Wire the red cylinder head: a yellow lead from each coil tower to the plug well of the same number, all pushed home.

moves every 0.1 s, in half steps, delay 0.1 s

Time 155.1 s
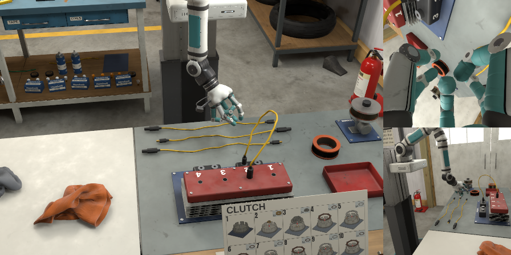C537 R541752594560571463536518592035t500469647i526492608m515520647r512483593l477493647e503607634

R526514508472454513500
R524514507471454512500
R524514507471452512500
R524514507471452512500
R524516507470454509500
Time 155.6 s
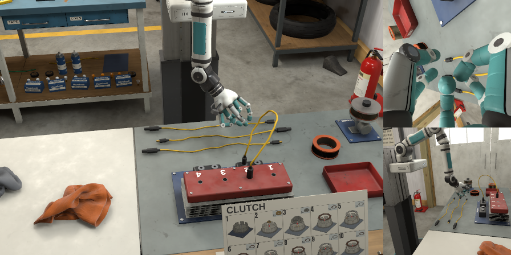C537 R549757595566570472489545589035t500469647i526492608m515520647r512483593l477493647e506613632

R526516508468454508500
R526514508468454508500
R526514508470454506500
R524516507470454506500
R524518507468454505500
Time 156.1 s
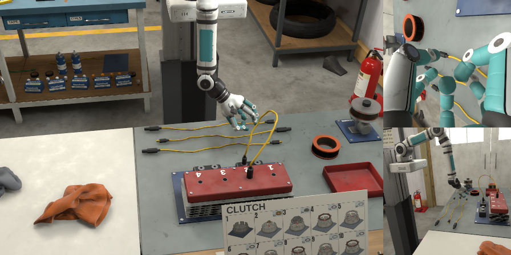C537 R557761597570569482451565558035t500469647i526492608m515520647r512483593l477493647e510619630

R524518507467454502500
R526518508467454502500
R524518507467454502500
R524520507468454501500
R524520507468454501500
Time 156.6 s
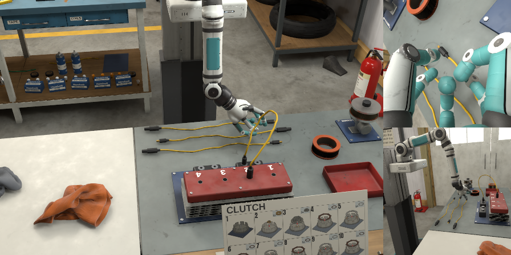C537 R565767599573568493433573510035t500469647i526492608m515520647r512483593l477493647e514626629

R526520505467454500500
R524522507466454497500
R523524505467454495500
R521524504469458496500
R518524505472462496500
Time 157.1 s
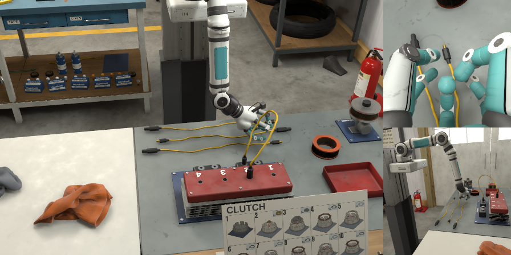C537 R572774600575566506441569458035t500469647i526492608m515520647r512483593l477493647e518635628

R514520504479468496500
R509516504485478497500
R503508502491488499500
hold
hold
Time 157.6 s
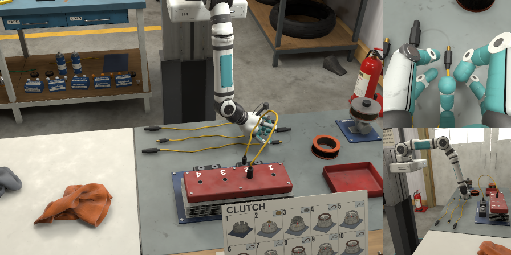C537 R576779601574566513457561434035t500469647i526492608m515520647r512483593l477493647e521642627

hold
hold
R512508503499506497500
R523518505499510497500
R527524506500508500500
R526522505500504500500
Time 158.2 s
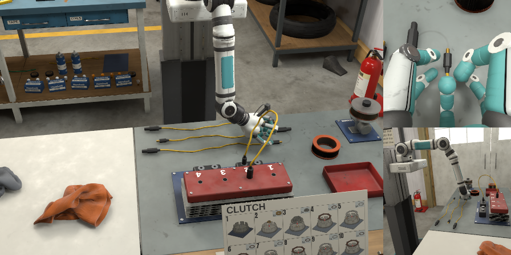C537 R579781602575565510456561434035t500469647i526492608m515520647r512483593l477493647e522644628

R518520505
R512512503
R505506503
R501500503
hold
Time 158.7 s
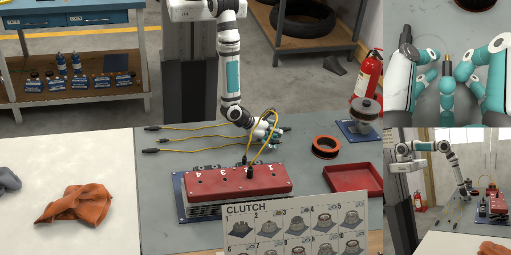C537 R584786602575565509454561435035t500469647i526492608m515520647r512483593l477493647e526649629

hold
Rm493492500l510503500
hold
Rm493491500l510503500
Rm494491499l510503499
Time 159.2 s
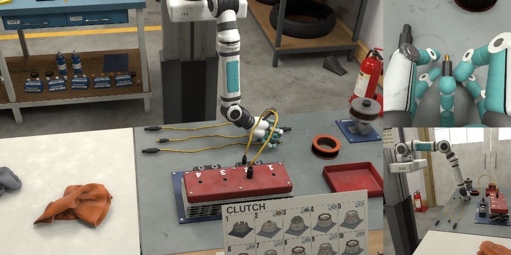C537 R584786602575565509454561435031t500469647i526492608m511516647r512483593l482494647e526649629

Rm494491499l510503499
Rm494491498l510504498
Rm493492498l510505498
Rm489490495l512507496
Rl512507495
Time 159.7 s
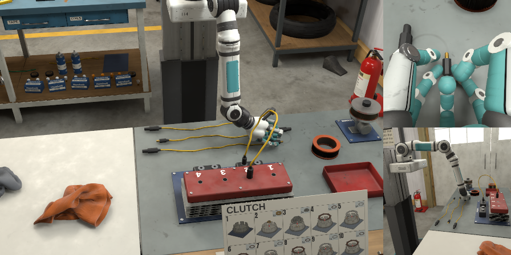C537 R584786602575565509454561435028t500469647i526492608m510510650r512483593l487494650e526649629

hold
hold
R500480500499500502500
R498456499497498505500
R496430492490494515500
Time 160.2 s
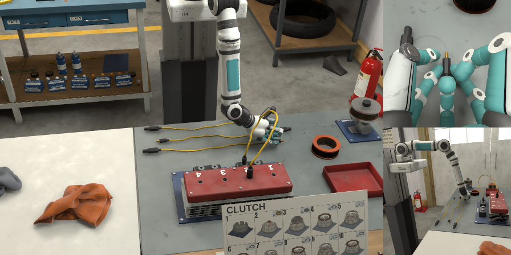C537 R584783602574566509454560435027t500469647i526492608m509509651r512483593l487495651e526647629

R493412486486490524500
R493400478481486533500
R489400473480482537500
R488408468479482539500
R488422468479482539500
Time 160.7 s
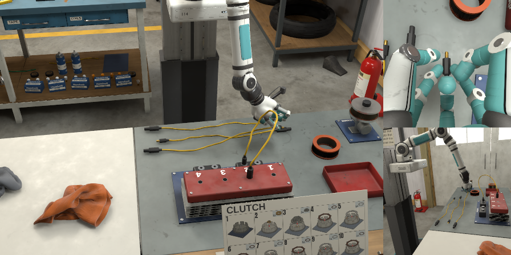C537 R582762597556582505450539423027t500469647i526492608m508509651r512483593l487495651e530619635

R488438468480484537500
R488450468480486534500
R488460471482486531500
R488468471483486532500
R487476470482486531500
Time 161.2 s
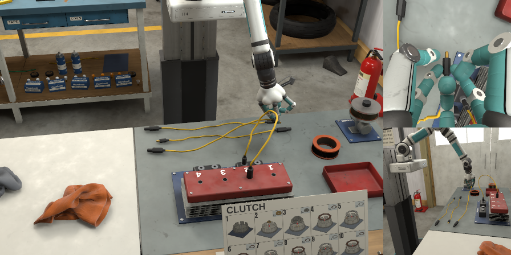C537 R578746587524597493456505411026t500469647i526492608m508509651r512483593l487495651e534603645

R486482471482486531500
R485488468481486533500
R484494466480486534500
R482504462477484538500
R479512460478484541500
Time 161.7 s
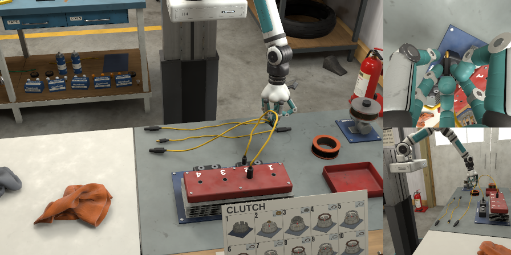C537 R573743577497597477471477407026t500469647i526492608m508509651r512483593l487494651e539604648

R477522456478484541500
R473532453476482539500
R472542455477482538500
R473546458480486534500
R474540463483490525500
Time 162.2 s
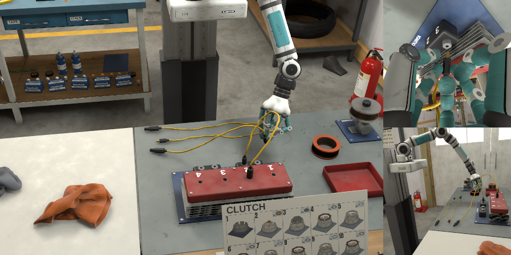C537 R567751564469584456498453412026t500469647i526492608m508509651r512483593l487494651e547617645

R476530472488492518500
R483516486492494512500
R492506497
hold
hold
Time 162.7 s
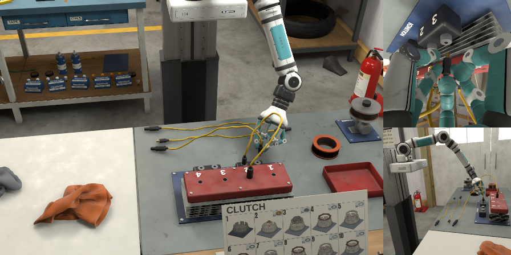C537 R563757558462577448509447416027t500469647i526492608m508509651r512483593l487493652e549628643

hold
hold
R495498504
hold
hold
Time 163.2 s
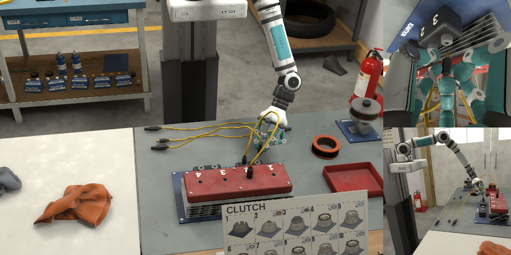C537 R563757559462577448509447416027t500469647i526492608m508510651r512483593l486493652e549629643

hold
R496506495509500504500
R495516489517500507500
R497518491516500506500
R499514494511500505500
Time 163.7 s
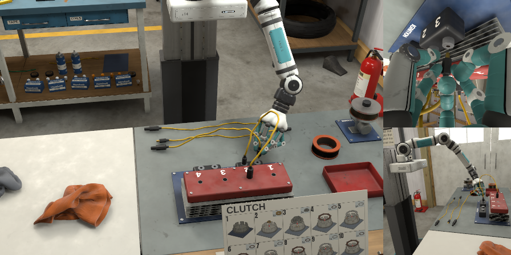C537 R562760557460579454510454412027t500469647i526492608m509510651r512483593l486493652e549632642

R498506499
R498500503502500501500
hold
hold
R497498501
hold
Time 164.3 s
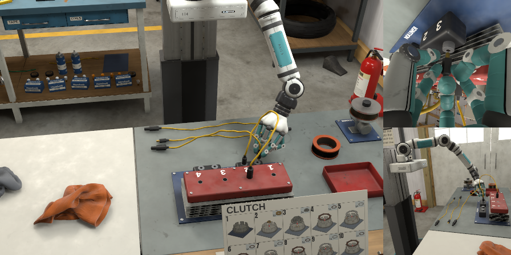C537 R562761557458580457511458410027t500469647i526492608m509510651r512483593l486493652e549636641

R497500501
R495504497
R493508496
R492508497
R496506499
R497506501
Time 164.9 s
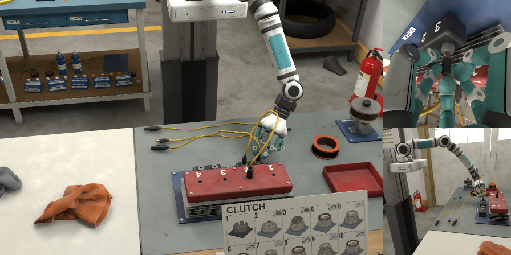C537 R562763556458580457511458410027t500469647i526492608m509510651r512483593l486493652e548638640

R498506503
hold
hold
hold
R498504503
